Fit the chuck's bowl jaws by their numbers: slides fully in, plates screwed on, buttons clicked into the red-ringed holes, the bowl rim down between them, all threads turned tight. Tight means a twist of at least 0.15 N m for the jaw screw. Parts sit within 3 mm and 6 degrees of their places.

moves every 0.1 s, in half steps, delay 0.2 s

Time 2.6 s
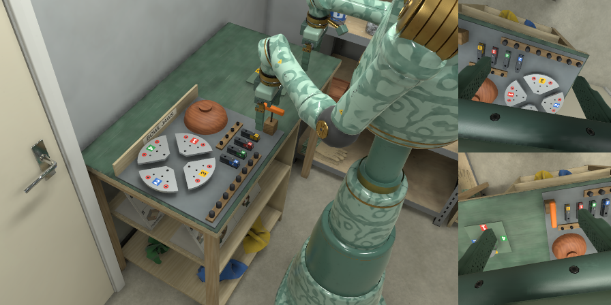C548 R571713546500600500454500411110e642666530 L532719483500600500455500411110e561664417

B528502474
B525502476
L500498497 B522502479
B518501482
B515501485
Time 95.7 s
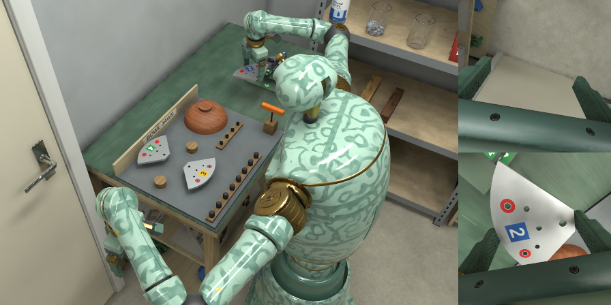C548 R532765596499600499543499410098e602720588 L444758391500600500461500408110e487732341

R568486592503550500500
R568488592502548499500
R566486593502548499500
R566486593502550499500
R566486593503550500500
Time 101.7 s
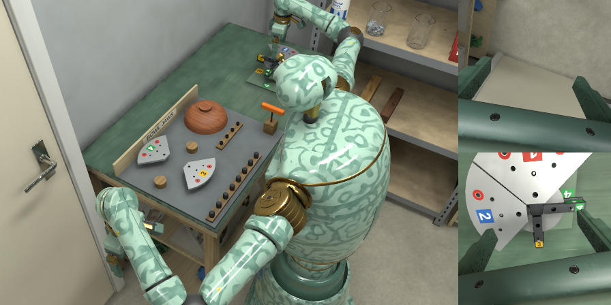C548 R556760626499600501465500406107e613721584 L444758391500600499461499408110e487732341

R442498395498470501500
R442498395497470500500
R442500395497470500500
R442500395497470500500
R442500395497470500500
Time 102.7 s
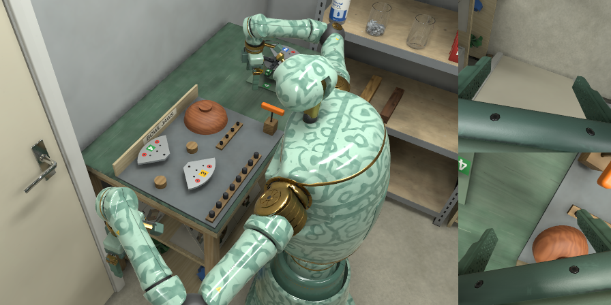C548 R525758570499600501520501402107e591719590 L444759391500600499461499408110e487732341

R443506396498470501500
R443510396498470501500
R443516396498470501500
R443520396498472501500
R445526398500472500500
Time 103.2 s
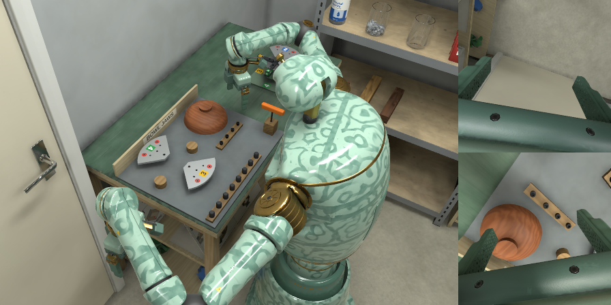C548 R512760546500600501543501410107e569717588 L444758391500600499461499408110e487732341

R445528398500470500500
R445532398498470501500e398530442
R446532400497470500500e404536434
R446532400498470501500e410536429
R444534401498470501500e417534421
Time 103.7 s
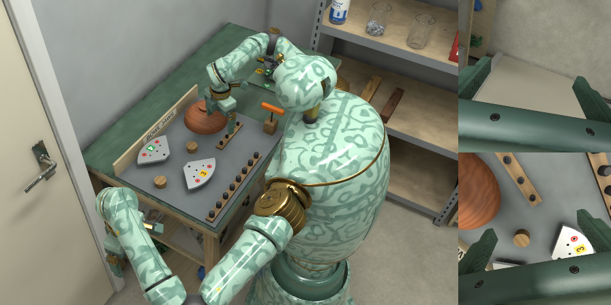C548 R498766520500600501565501424107e541720577 L444759391500600499461499408110e487732341

R446532402498472501500e427534418
R451530408498474501500e438532419
R462524428498478501500e455528433
R473516452498486501500
R485508476500492503500
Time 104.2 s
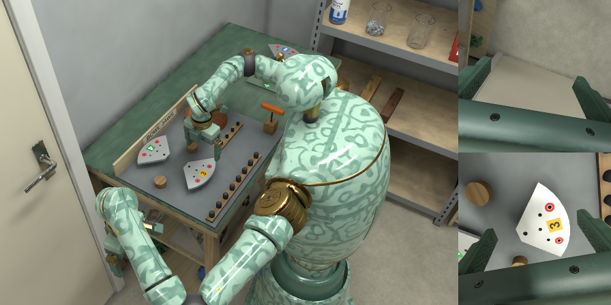C548 R485774495501600500582500443107e520728556 L444758391500600499461499408110e487731341

R495504491
hold
hold
R500498500
hold
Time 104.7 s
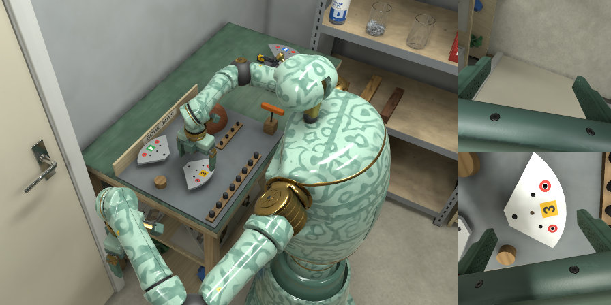C548 R481777488500600500586501449107e517731550 L444759391500600500461499408110e487731341

hold
R500498500
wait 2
R501502502
R501512502
R503526500499500498500
R504542499
R504552499
R503548500
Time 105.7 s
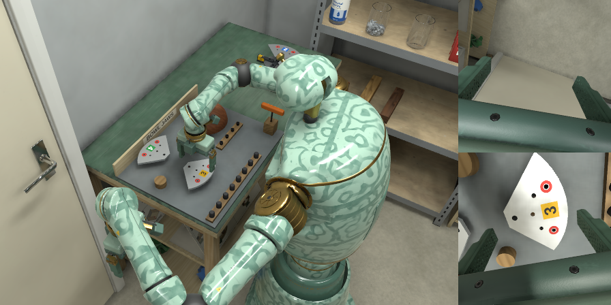C548 R481779488500600500586500449107e517733550 L444758391500600500461499408110e487731341

R503534500
R503516500
R502506499
hold
R502498499500500500460
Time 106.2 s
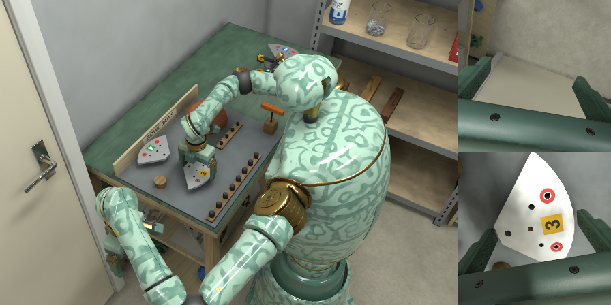C548 R481789488500600500586500448107e519740550 L444759391500600500461499408110e487731341

R500498500500500500460
R500498500500500500460
R500498500500500500490
R502498499500500500490
R503498500500500500490
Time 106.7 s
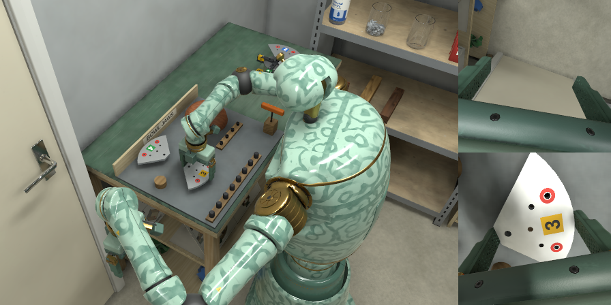C548 R481789488500600500586500448098e518740550 L444759391500600500461499408110e487731341

Re502508499
hold
hold
R500498500
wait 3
R500486500
R502472506500504500500
R511458530500518500500
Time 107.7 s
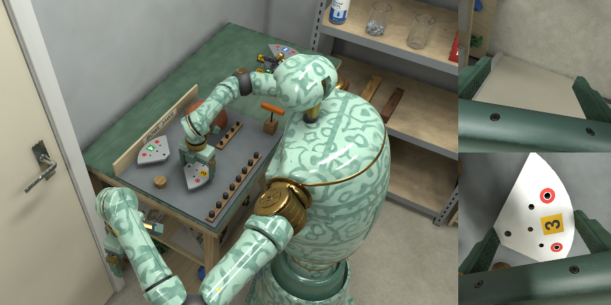C548 R481789488500600500586500448098e519741549 L444759391500600500461499408110e487731341

R521452558500536500500
R530450581500550500500
R536452594500560500500
R537456602500564500500e568456579
R538460603502564499500
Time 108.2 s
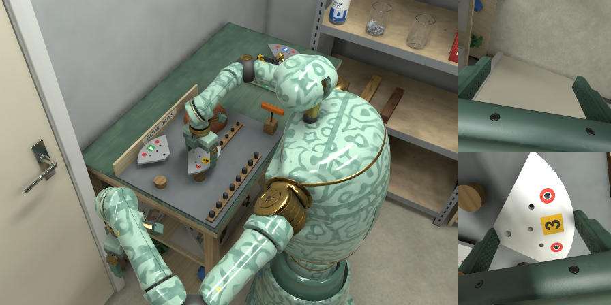C548 R485780498500600500572500431098e523732559 L444759391500600500461500408110e487731341

R538468606500564497500
R539472608500564500500
R540480609500564500500
R540486609502564499500
R540494609502564499500
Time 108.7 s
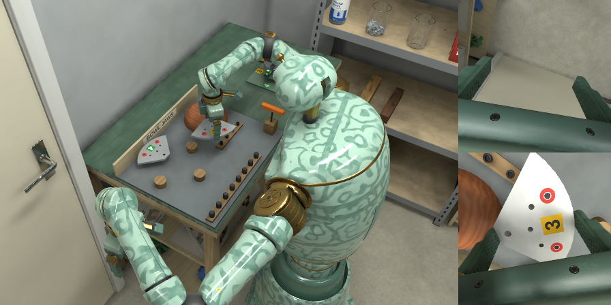C548 R494771525500600499524499403098e543721578 L444759391500600500461500408110e487732341

R540496609502564499500
R540498609500564500500
R540498609500564500500
R540498609502564499500
R540498609502562499500
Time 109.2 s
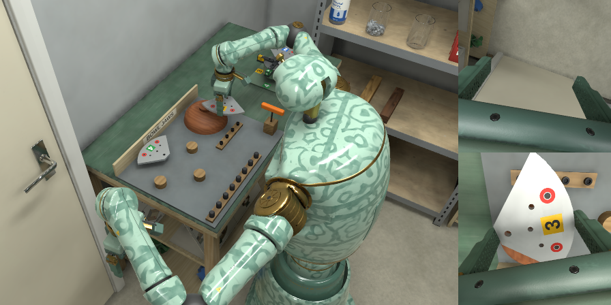C548 R504769553500600499467499405098e567719588 L444758391500600500461500408110e487732341

R539496608502562499500
R539494608501562502500
R539492608501562502500
R542492608502562499500
R541490606502562499500
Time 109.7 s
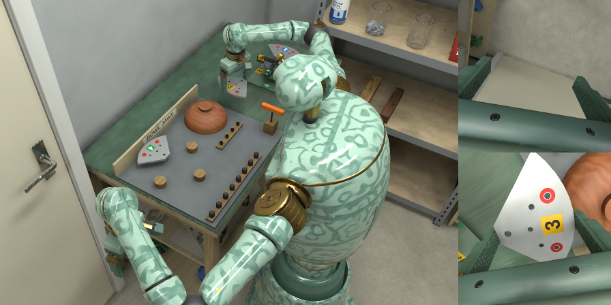C548 R514769581500600499422500438098e585719590 L444758391500600500461500408110e487732341

R539490608503562500500
R539488608503564500500
R538486606501564502500
R538486606501562502500
R538486606503560500500
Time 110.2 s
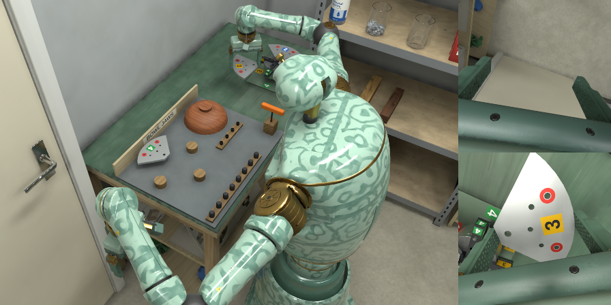C548 R524767609500600500401500490098e593719589 L444758391500600500461499408110e487732341

R536486600502558499500
R531488588502552499500
R522490565503538500500
R513492541503522500500
R504494517503510500500
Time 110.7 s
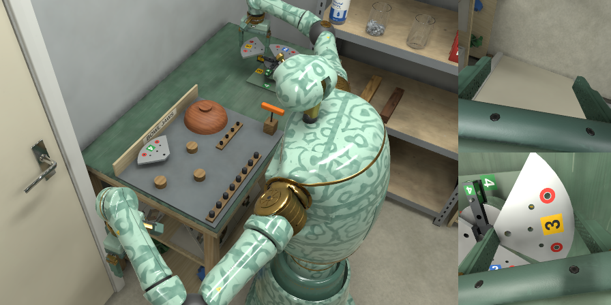C548 R533764636500600499409500542098e588718590 L444758391500600500461499408110e487732341

hold
hold
hold
hold
hold
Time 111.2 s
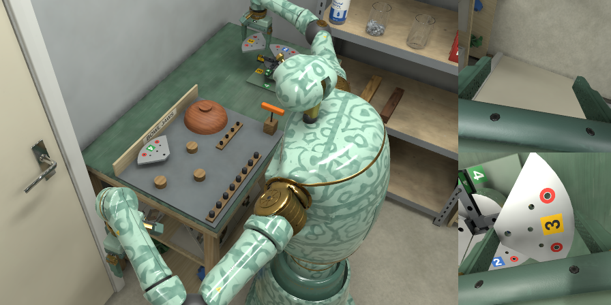C548 R535764641500600500414499551098e585718590 L444758391500600499461499408110e487732341

hold
R512504493
R523512487
R535522479498500501500
R536530478
R527532483
R512528490
